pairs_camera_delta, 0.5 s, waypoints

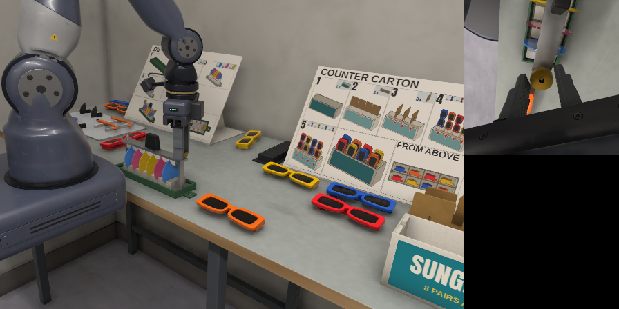R -111 -7 803, -5 93 35, 14 -34 93, 34. Base. Camera 1180, 5 -93 -35

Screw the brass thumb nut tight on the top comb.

position x=+0 y=+1 z=+0 grip=-34 | base forward=+0 left=+0 turn_left=+0.0
